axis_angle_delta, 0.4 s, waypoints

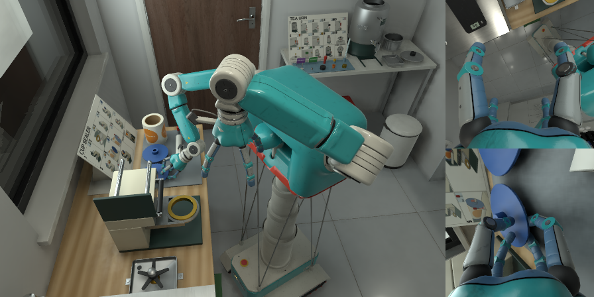R 414 -383 33, 68 -31 -66, -14 84 -53, 27, tips 0 -20 123, 20 0 123, 0 20 123, -20 0 123. L 399 226 651, 0 0 -100, 0 -100 0, 126, tips 0 73 123, 73 0 123, 0 -73 123, -73 0 123. Base. Camera 660 670 1190, -34 -63 -70, -87 49 -3

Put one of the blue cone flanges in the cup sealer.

right position: 0.0 0.0 0.0; gripper: 2.1; thumb: 0.0 0.5 0.0; index: -0.5 0.0 0.0; middle: 0.0 -0.5 0.0; ring: 0.5 0.0 0.0
left position: 0.1 0.0 0.1
base: 0.0 0.0 0.0
